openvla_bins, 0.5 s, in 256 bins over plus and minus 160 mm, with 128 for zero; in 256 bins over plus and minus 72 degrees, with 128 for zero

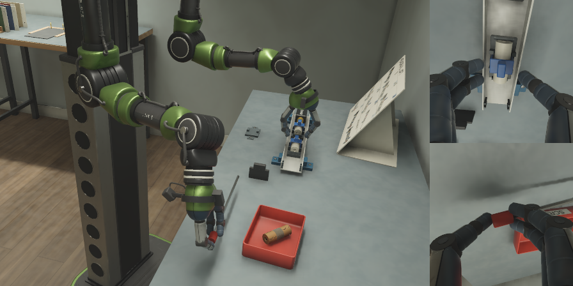R -6 201 879, 19 81 56, 27 -59 76, 20, tips 0 -19 145, 12 18 146, -12 18 146. L 268 -35 1330, -7 88 48, 97 18 -19, 44, tips 0 31 145, 12 -30 147, -12 -30 147. Base. Camera 671, 5 -88 -47

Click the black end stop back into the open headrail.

194 117 156 128 128 128 10 128 128 128 128 128 128 128 128 128 129 123 126 128 128 127 90 128 128 128 128 128 128 128 128 128 128 128 128
